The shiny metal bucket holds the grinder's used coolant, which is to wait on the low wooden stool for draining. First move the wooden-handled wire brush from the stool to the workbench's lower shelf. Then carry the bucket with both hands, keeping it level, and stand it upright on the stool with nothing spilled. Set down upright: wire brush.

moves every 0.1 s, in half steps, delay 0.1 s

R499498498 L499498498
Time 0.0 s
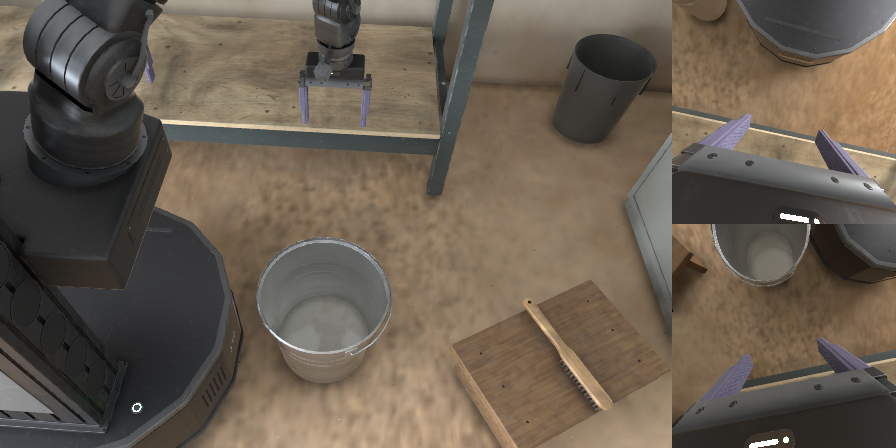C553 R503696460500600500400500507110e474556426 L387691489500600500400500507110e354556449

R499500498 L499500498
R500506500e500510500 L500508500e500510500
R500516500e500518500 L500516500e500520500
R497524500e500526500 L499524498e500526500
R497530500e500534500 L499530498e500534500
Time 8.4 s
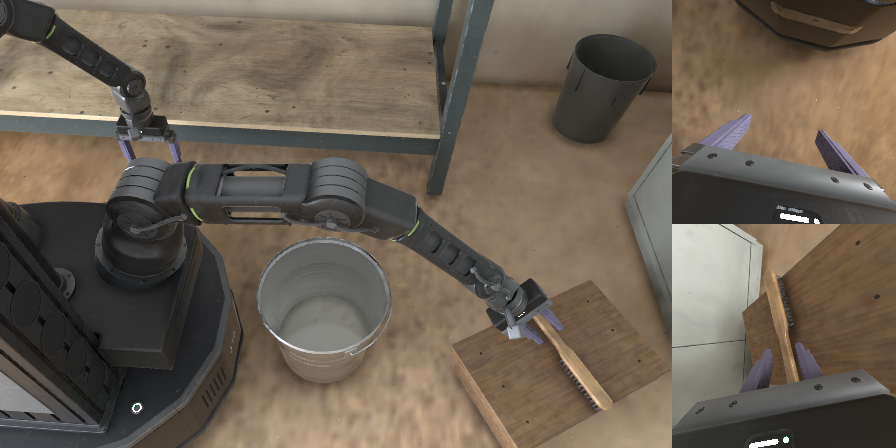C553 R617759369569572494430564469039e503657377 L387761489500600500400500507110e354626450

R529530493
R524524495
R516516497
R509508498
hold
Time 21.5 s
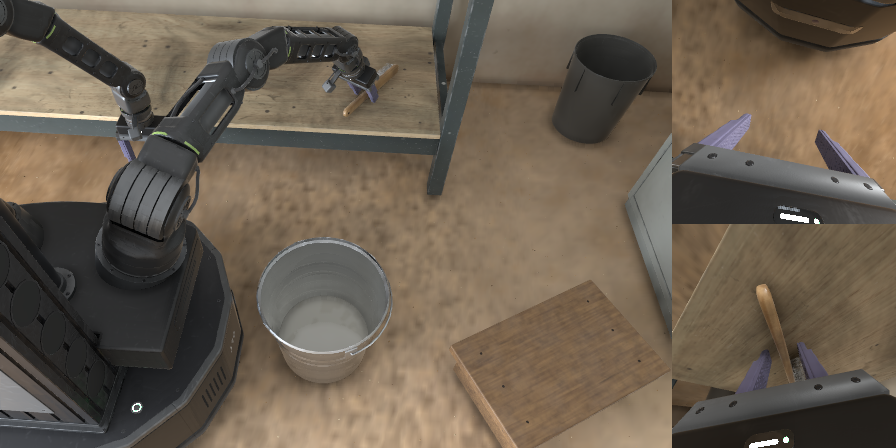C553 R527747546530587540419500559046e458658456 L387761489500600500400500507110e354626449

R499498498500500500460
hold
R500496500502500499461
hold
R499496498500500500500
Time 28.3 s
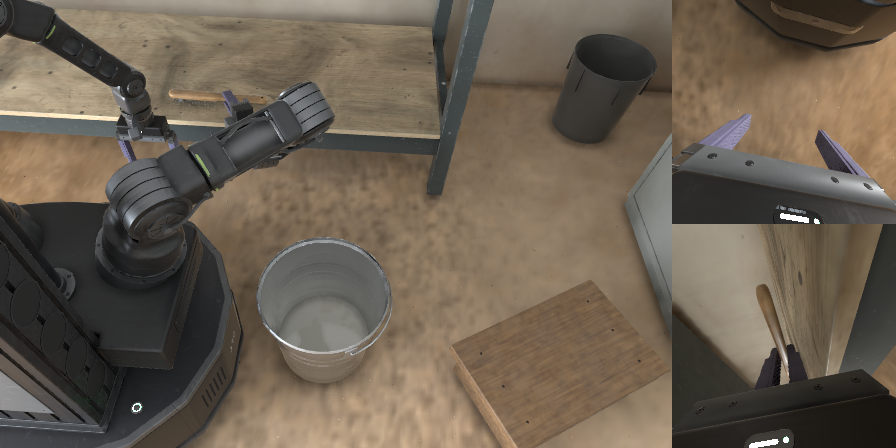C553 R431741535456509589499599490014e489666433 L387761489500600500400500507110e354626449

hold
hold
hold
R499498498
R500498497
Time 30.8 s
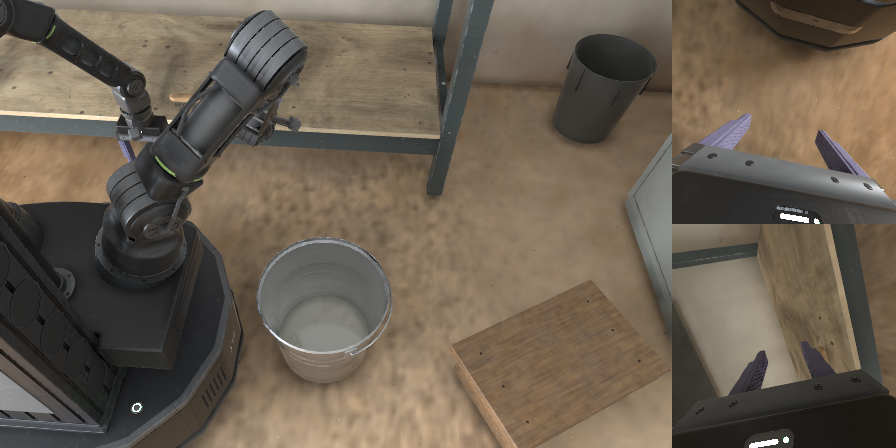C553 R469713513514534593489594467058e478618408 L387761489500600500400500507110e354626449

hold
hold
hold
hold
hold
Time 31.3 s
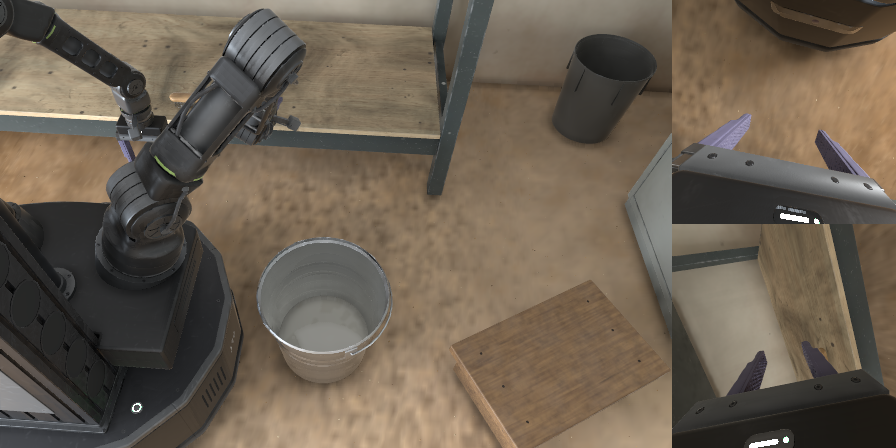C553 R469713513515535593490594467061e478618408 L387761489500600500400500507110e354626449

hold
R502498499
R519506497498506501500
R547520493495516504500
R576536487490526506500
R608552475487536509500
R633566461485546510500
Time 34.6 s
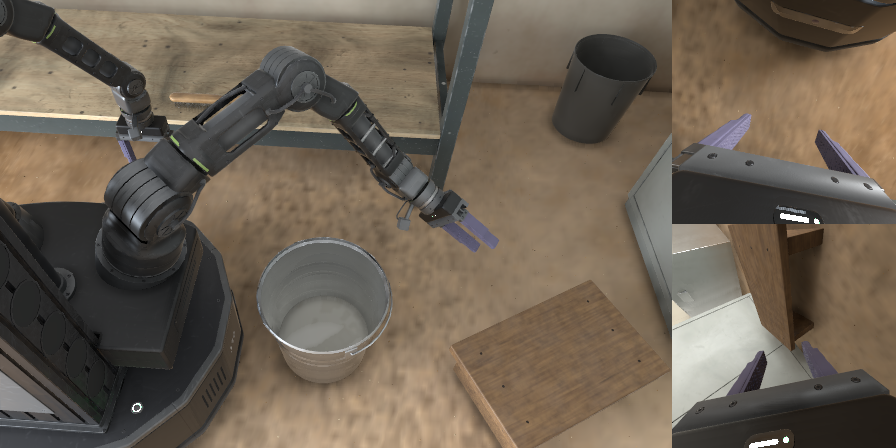C553 R589748413578547460471585544061e485648432 L387761489500600500400500507110e354626449

R525568441495500488503
R527566442495500488500
R528562444496498490500
R533550450498498491500
R537536457
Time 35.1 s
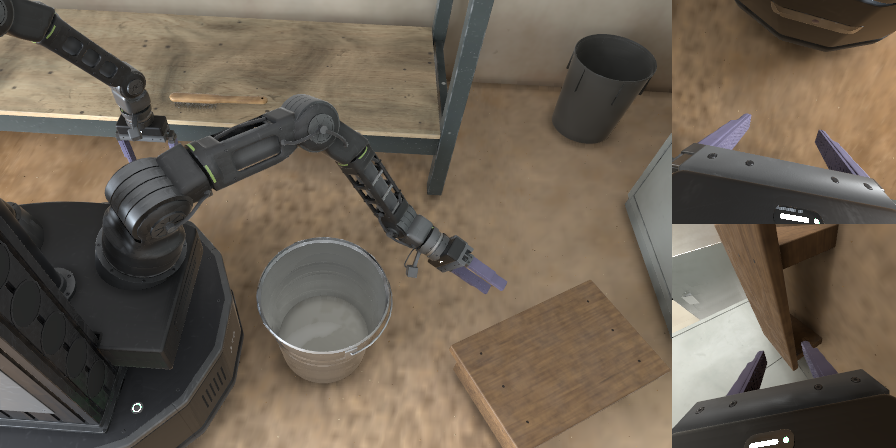C553 R598768396583537458480590539063e492677428 L387761489500600500400500507110e354626449

R538524464499500498500
R539518469
R534514475
R530510482
R521506487
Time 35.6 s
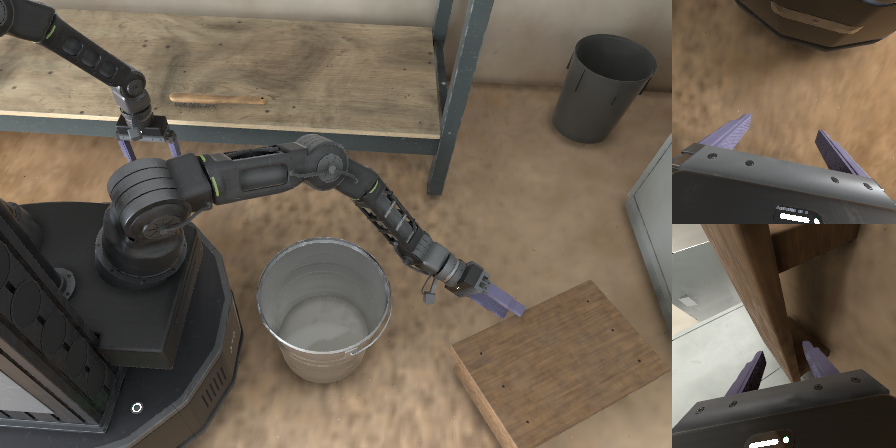C553 R607774388583535457481591538064e495686420 L387761489500600500400500507110e354626449

R512504492
hold
R502498499
R500498500502500499460
R500498500502500499460
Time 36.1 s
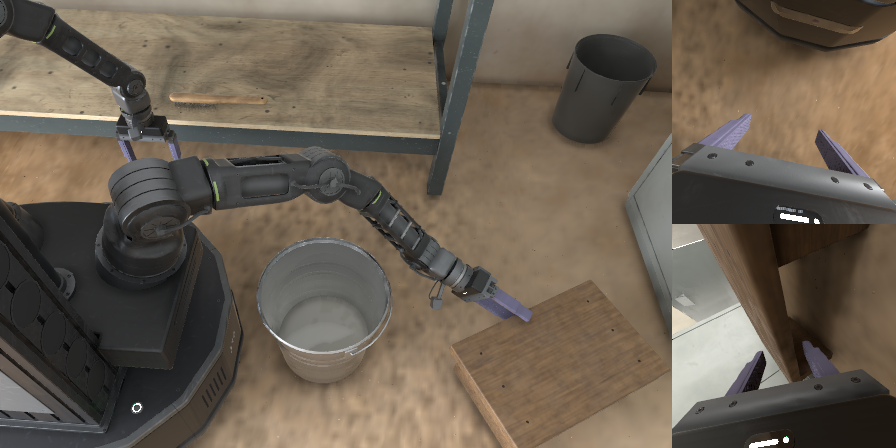C553 R611776386584535458481591538064e496690417 L387761489500600500400500507110e354626449

R500496500500500500460
hold
hold
hold
hold
hold
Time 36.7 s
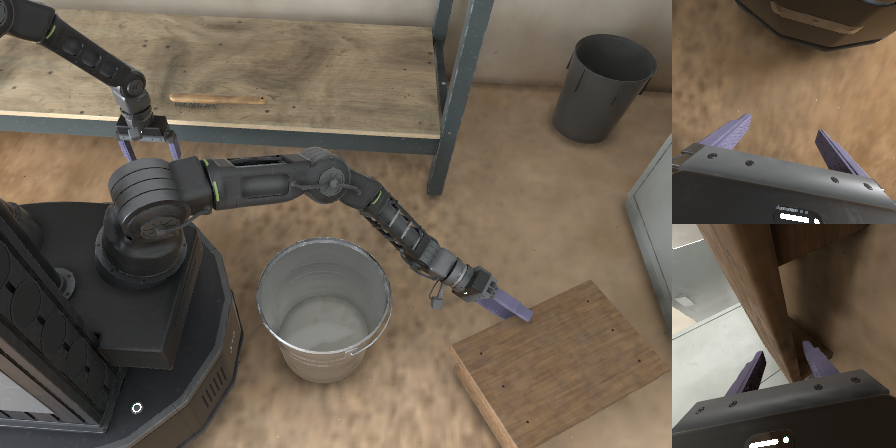C553 R611776386584535458482590539064e496690416 L387761489500600500400500507110e354626449

R499498498500500500460
R499498498500500500460
R500498500500500500460
R502492499499500498465
hold
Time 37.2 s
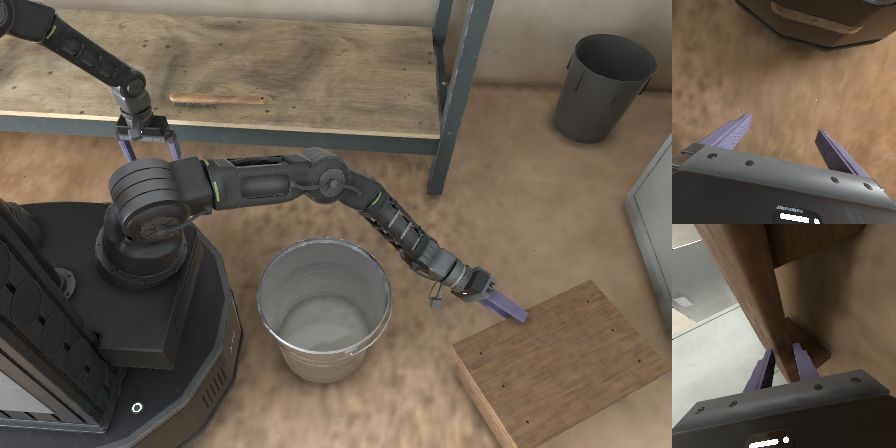C553 R610777386583535458481590539033e496690416 L387761489500600500400500507110e354626449

hold
hold
R500490500
R498490501
R495488507
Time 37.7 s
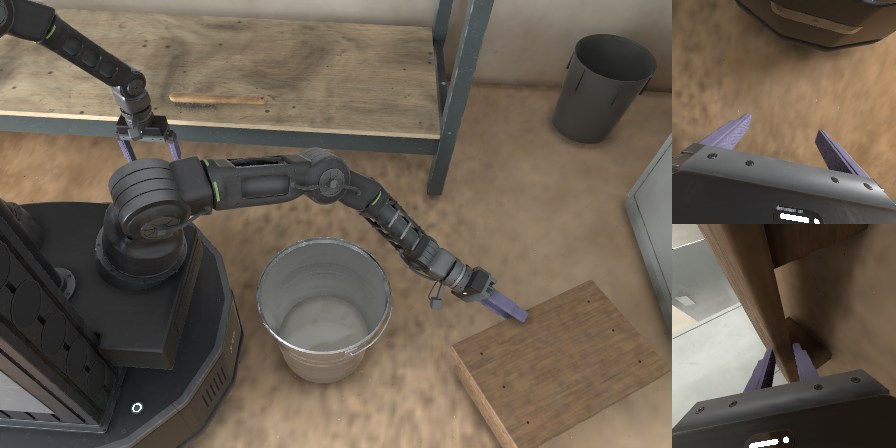C553 R611776386584534457482591537032e496690417 L387761489500600500400500507110e354626449

R492488512503500500500
R490488516
R488490516
R486490517
R485502513
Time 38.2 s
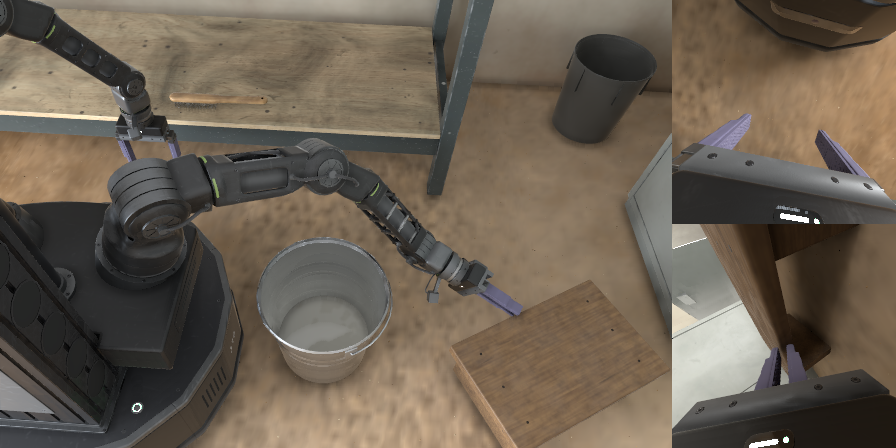C553 R608774389584534458482591538009e495687420 L387761489500600500400500507110e354626449

R489506512
hold
hold
R497496500500500500512
R494494502500500500533
R491492505
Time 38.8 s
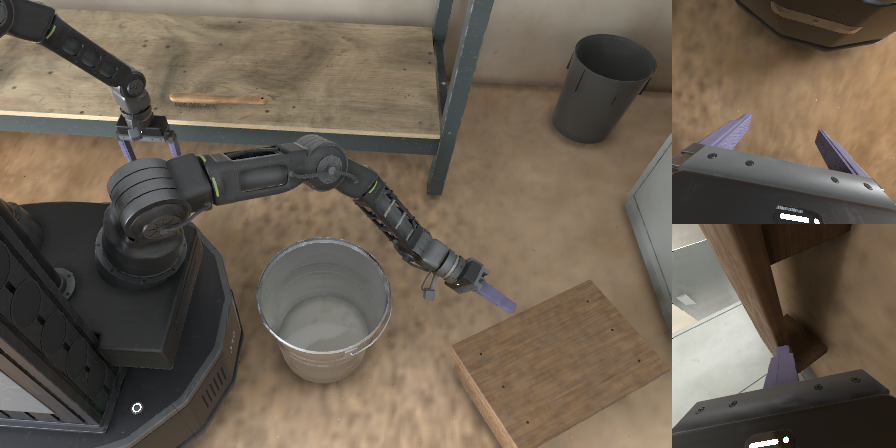C553 R607774391584535458482591538000e495686421 L387761489500600500400500507110e354626449

R490492504500500500540
R490492498500500500540
R491494492500500500540
R492494491500500500536
R494494490500500500535
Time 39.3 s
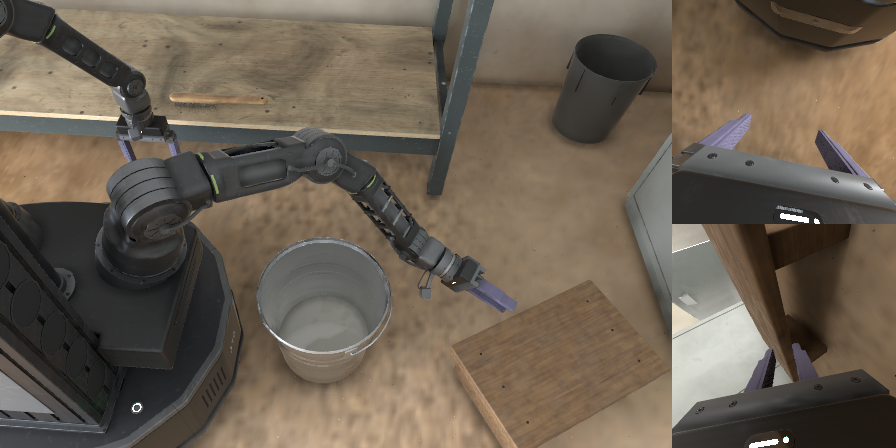C553 R604773391584535458482590538035e494683423 L387761489500600500400500507110e354626449

R502496487
R511500485
R521506482
R530510479
R533512480
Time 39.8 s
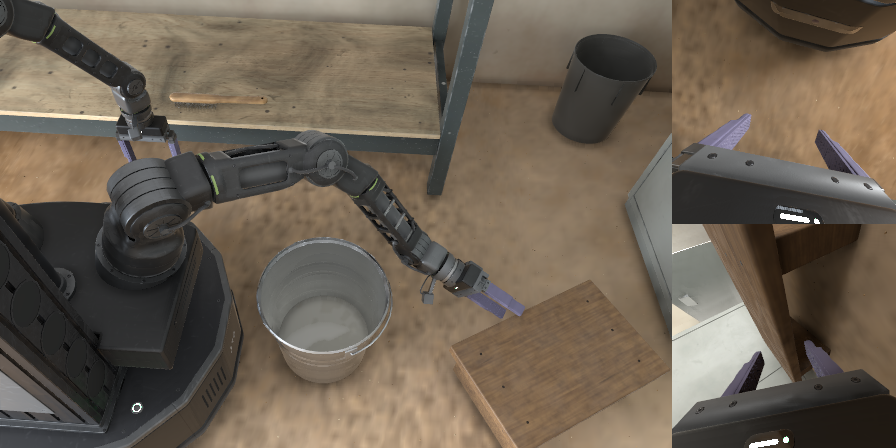C553 R607774387584535458481591538070e496687419 L387761489500600500400500507110e354626449

R531508481
R524506487
R515504493
hold
hold
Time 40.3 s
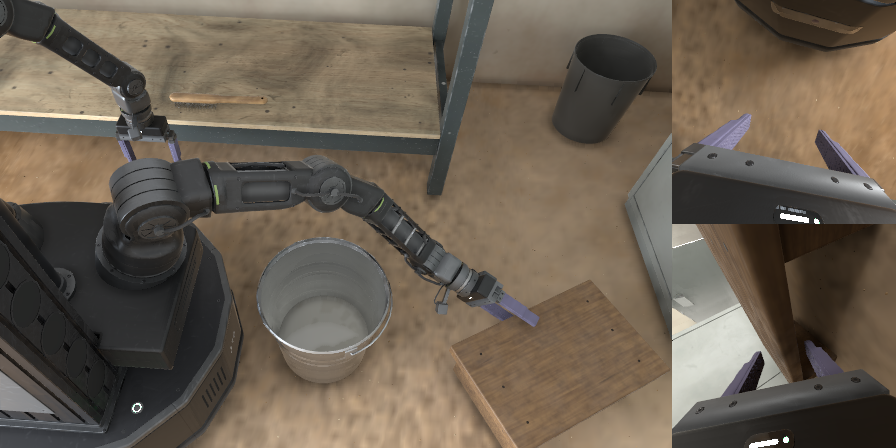C553 R614776383584535458481591538070e497692413 L387761489500600500400500507110e354626449

R500498500500500500460
R500498500500500500460
R499498498500500500460
hold
R500496500502500499460
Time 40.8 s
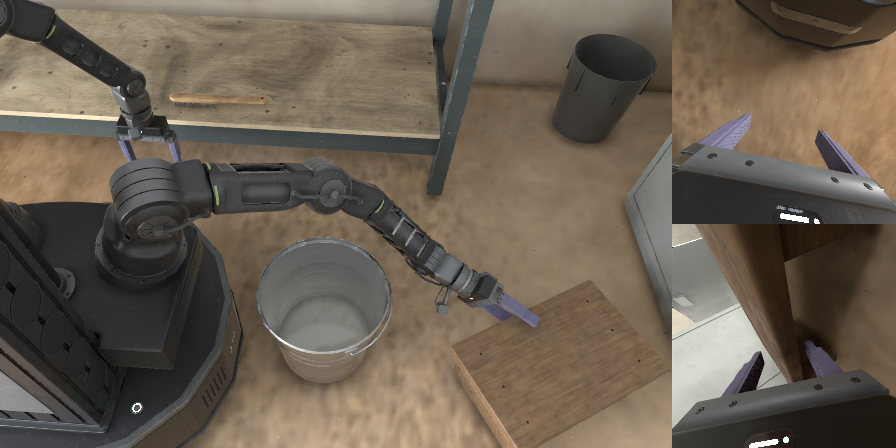C553 R614777383584535458481591538067e497693413 L387761489500600500400500507110e354626449

R500496500502500499460
R500496500499500498460
R500490497499500498460
R502490496500500500490
R502490496501500502490
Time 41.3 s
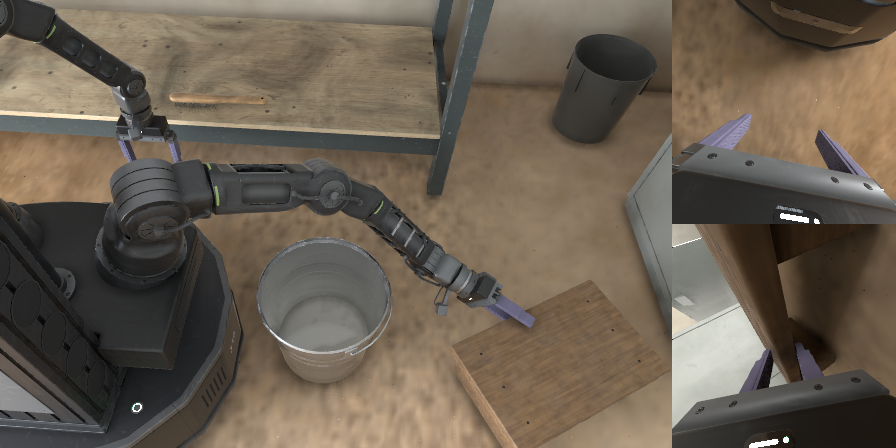C553 R614777383584534457482591537039e497694413 L387761489500600500400500507110e354626449

R503488495503500500490
R506480489500500500500
R507472483499500498500
R510468481496500498500
R510468481495500497490
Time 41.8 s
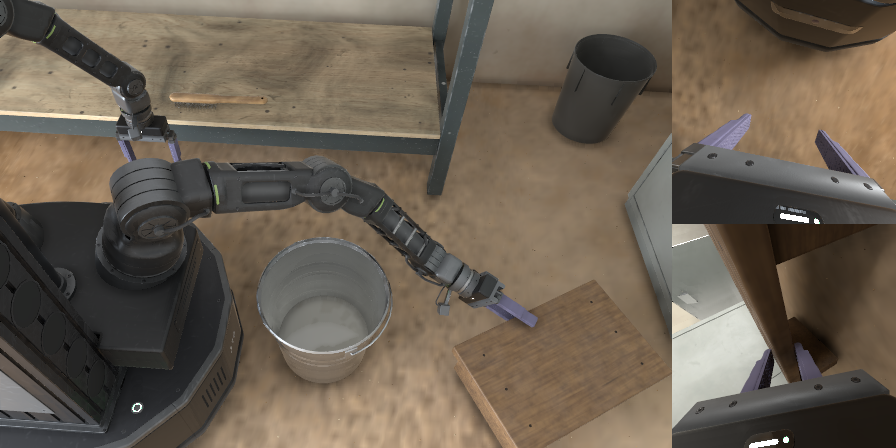C553 R615773381584532457483592535035e497691413 L387761489500600500400500507110e354626450

R510466478490500495490
R510468481489500494490
R510470481489500494490
R510470481488500495490
R507474483490500495490
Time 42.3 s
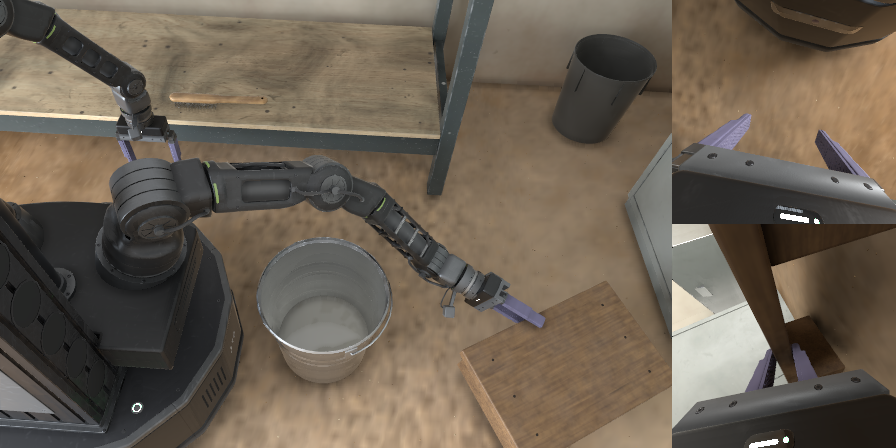C553 R617766377586523454488596526027e497692412 L387761489500600500400500507110e354626449

R505482490495500497490
R503488495499500498490
R502492496500500500490
hold
hold
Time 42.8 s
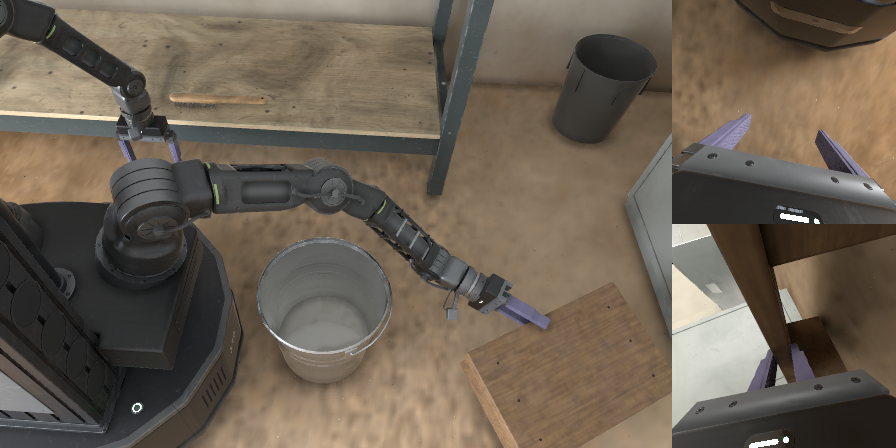C553 R617764375586520453489597522025e497692412 L387761489500600500400500507110e354626450

R500492500
R495492504
R491492514
R484490522
R478488535
R474488546
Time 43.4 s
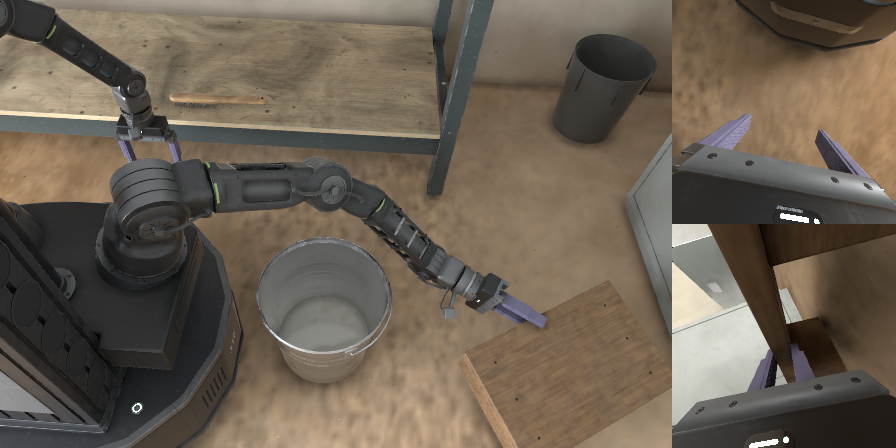C553 R615765377586519453490597521025e497692414 L387761489500600500400500507110e354626449

R469488553
R466486559
R464486563
R464490563
R463488564
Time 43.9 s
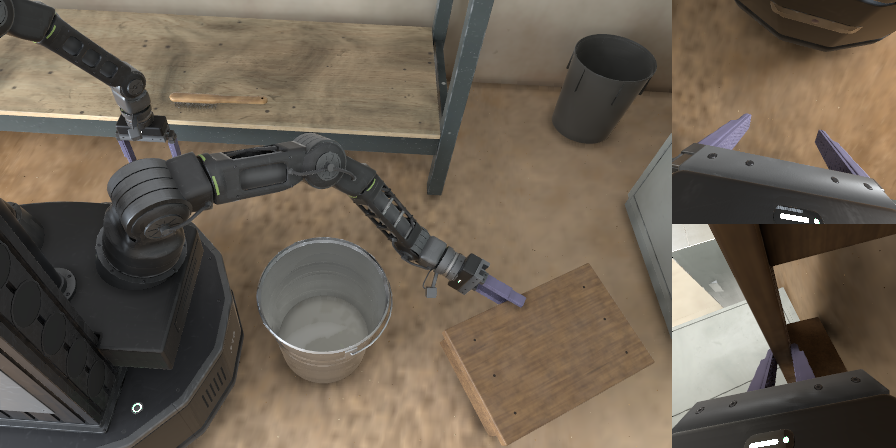C553 R606764390586520452489597522025e493686424 L387761489500600500400500507110e354626450

R462486563
R463486561
R463488561
R463488561
R463488561
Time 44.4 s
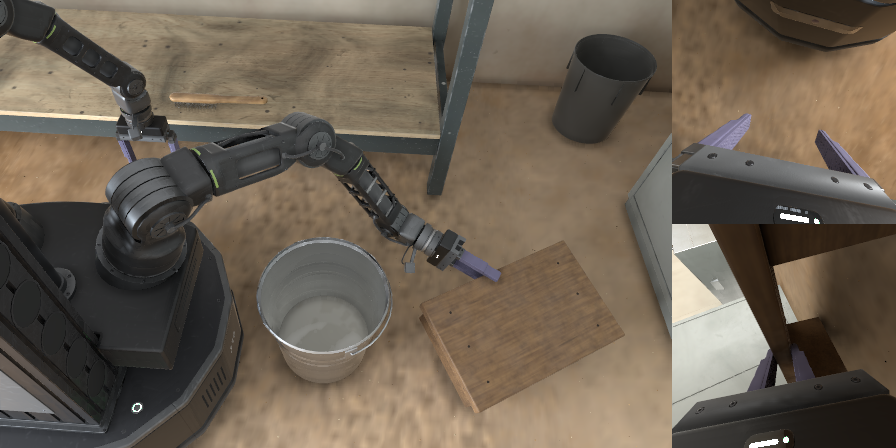C553 R596764406586520452489597522025e488681432 L387761489500600500400500507110e354626449

R463490561e472492532
R463490558
R462490560
R463490558
R467490553
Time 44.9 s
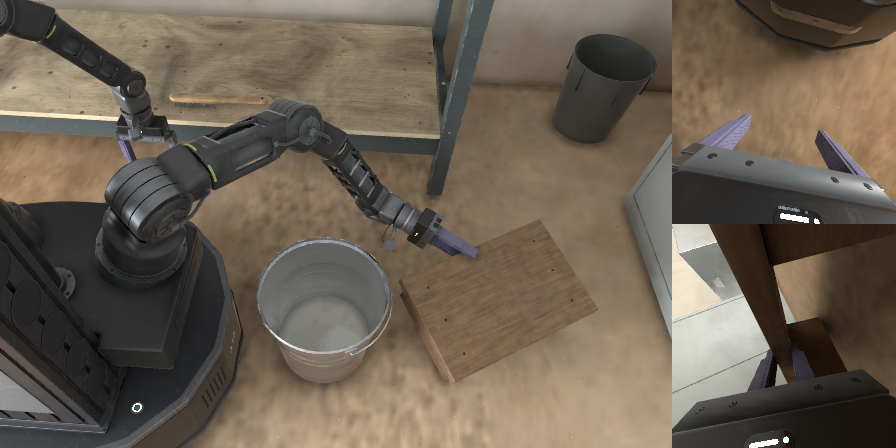C553 R584764423586521452489597522025e481679441 L387761489500600500400500507110e354626450

R470490545
R479490531
R489490520
R495490510
R497490505
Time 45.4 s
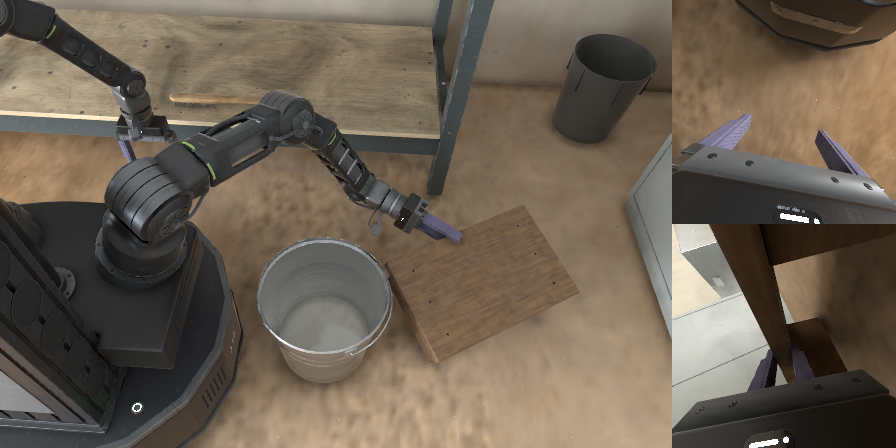C553 R579764431586521453489597522025e479678443 L387761489500600500400500507110e354626449

hold
hold
R494492508
R488492516
R477492528499498498500
R469492535
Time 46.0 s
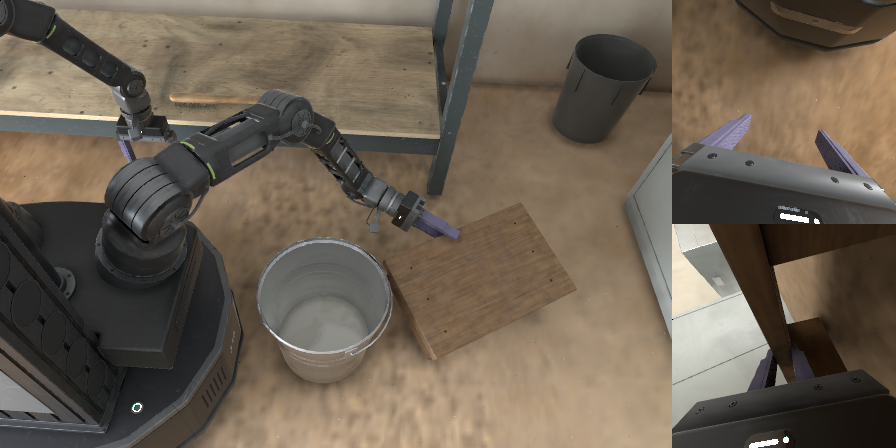C553 R577764433586521453489597522025e478678444 L387761489500600500400500507110e354626449

R463492540499498498500
R463492543499498498500
R462492544499496498500
R462492544
R463492543
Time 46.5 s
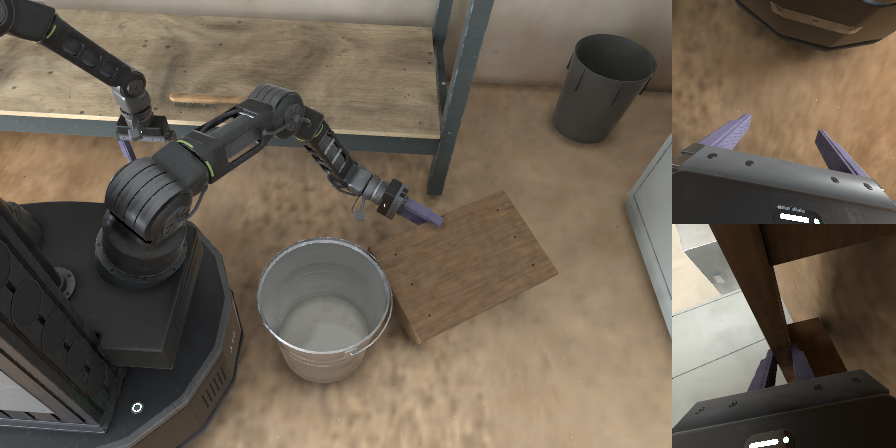C553 R568764444587520455489597522025e473678448 L387761489500600500400500507110e354626449

R463492543499498498500
R463494543502496499500
R465496541
R471504536504498502500
R477512531508498503500
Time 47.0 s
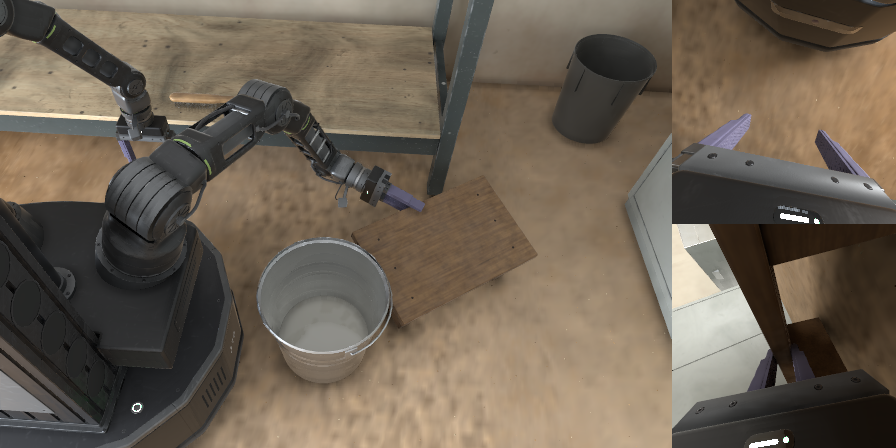C553 R558764455588520456488597521025e468679452 L387761489500600500400500507110e354626449

R481524527514498507500
R486526523518500508500
R489526520518500508490
R492526515514500507490
R494524511512500505490
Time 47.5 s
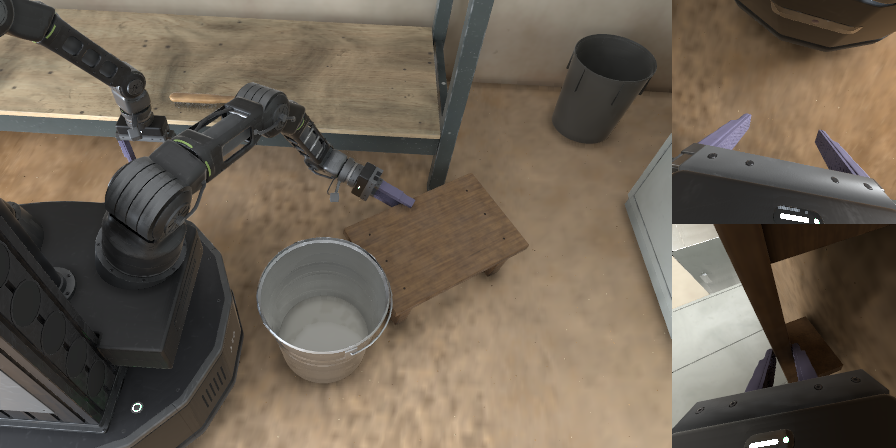C553 R553771463587528459484594530031e466683452 L387761489500600500400500507110e354626449

R495522507511500504490
R498516504508500503490
R500514500507500502490
R500510497507500502490
R503506495
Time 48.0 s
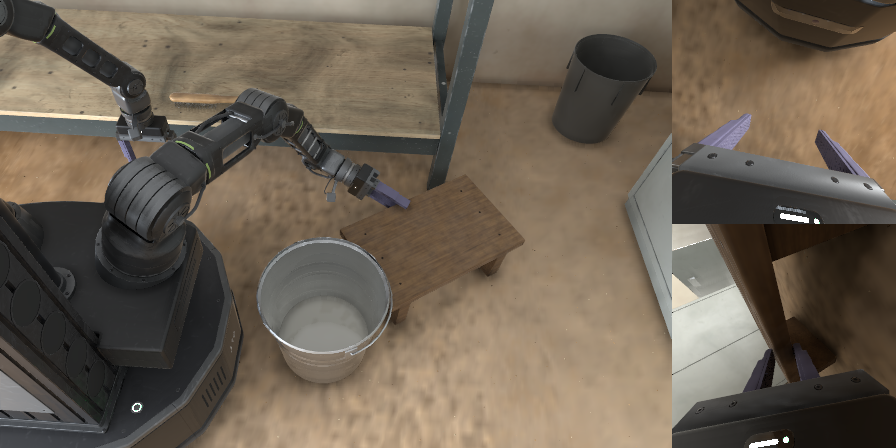C553 R551776466586532461481592534033e466685452 L387761489500600500400500507110e354626449

hold
hold
R505500490
hold
R506504489504502502529
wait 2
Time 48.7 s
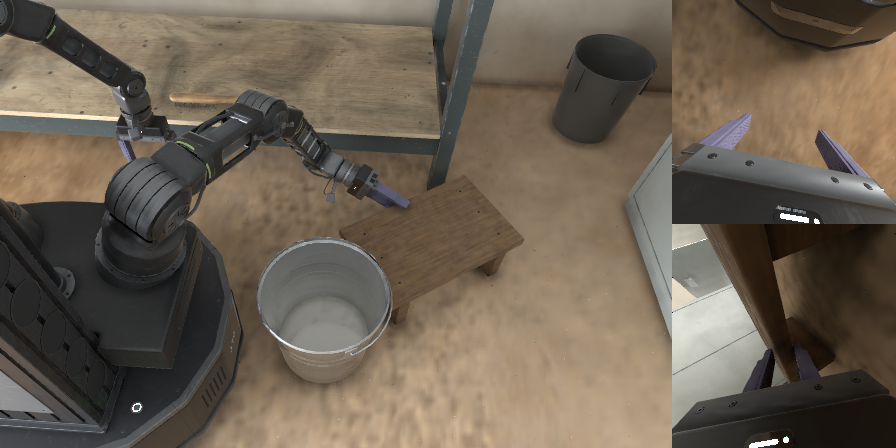C553 R551777466586533461481592535034e466686452 L387761489500600500400500507110e354626449

R503500492503500500500
hold
hold
R499498498
hold
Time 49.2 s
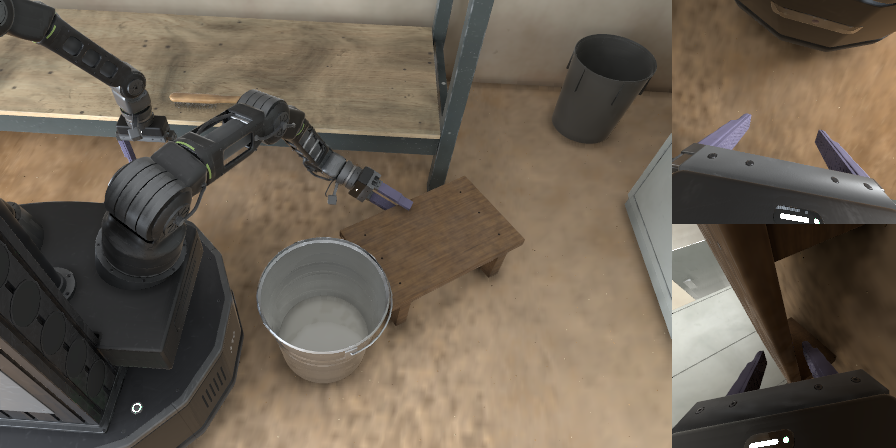C553 R552777465586533461481592536063e466685451 L387761489500600500400500507110e354626449

R500498500
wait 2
R499498498
hold
L502498499500500500497
R493494504501498502500 L506496498502502499500
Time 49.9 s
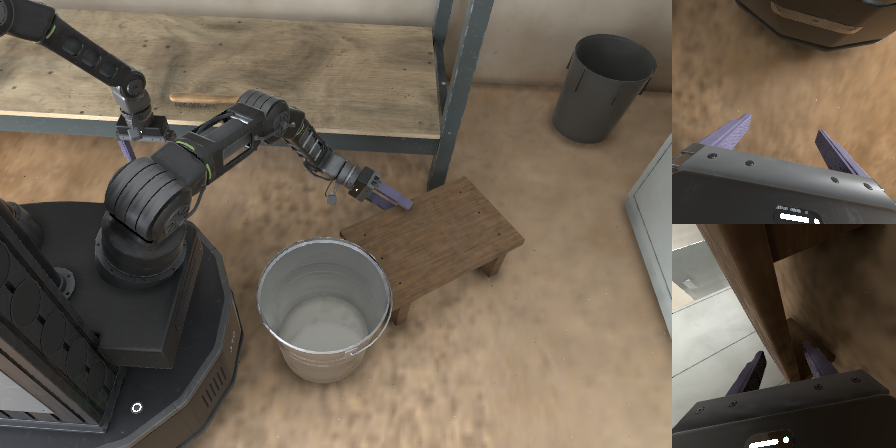C553 R552777465586533461481591536063e466685452 L387761489500600500400500507110e354626449

R484490509503496503500 L510492496502504496490
R472484516502492506500 L519488494503508492500
R460480521502488509500 L527484492505512490488
R454474524504486510500e478434517 L533480490506512489500
R454466524506486510500e479426510 L535478488508512488491
